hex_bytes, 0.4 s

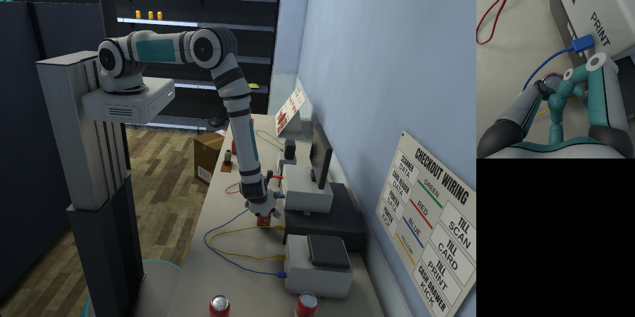R 140 668 879, 27 76 58, 26 52 -81, 37, tips 0 17 121, 19 -10 106, 25 31 148, 14 -17 88, -38 -15 148. Base. Camera 760, 2 46 89, 100 -5 0

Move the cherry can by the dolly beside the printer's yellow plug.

7837894E37CE840856C078008008008008008008018287F38008008007E580B7F3800800800
